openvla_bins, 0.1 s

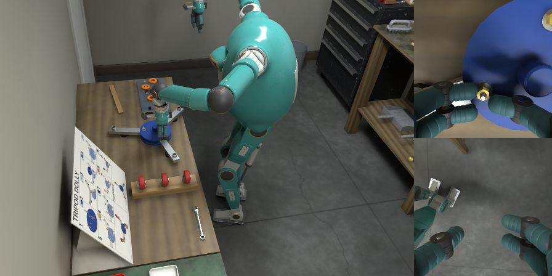R -51 -598 2163, -5 75 66, -35 -63 69, 40, tips 0 -29 145, 12 28 146, -12 28 146. L -194 -10 1741, -5 75 66, -16 -66 73, 9, tips 0 14 130, 12 -13 131, -12 -12 131. Base. Camera 1187, 5 -75 -66

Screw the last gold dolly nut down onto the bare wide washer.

128 128 128 128 128 128 80 128 128 128 128 128 128 128 128 128 128 128 128 128 130 128 1 128 128 128 128 128 128 128 128 128 128 128 128
